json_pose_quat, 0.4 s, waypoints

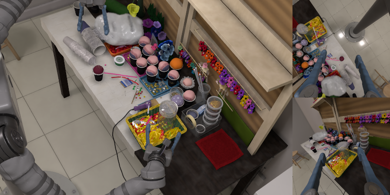R 615 -266 1022, 54 78 -30, 81 -58 -7, 112. L 479 206 1207, -10 -23 -97, -84 54 -5, 102. Camera 182 -908 2234, 28 54 -79, 92 -38 7
{"right": {"position": [0.615, -0.266, 1.022], "rotation": [0.292, -0.728, -0.350, -0.512], "gripper": 0.112}, "left": {"position": [0.479, 0.206, 1.207], "rotation": [0.099, 0.473, -0.872, 0.080], "gripper": 0.102}}

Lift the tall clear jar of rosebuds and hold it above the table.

{"right": {"position": [0.698, -0.174, 0.894], "rotation": [0.323, -0.676, -0.447, -0.489]}, "left": {"position": [0.490, 0.217, 1.196], "rotation": [0.078, 0.445, -0.891, 0.039]}}
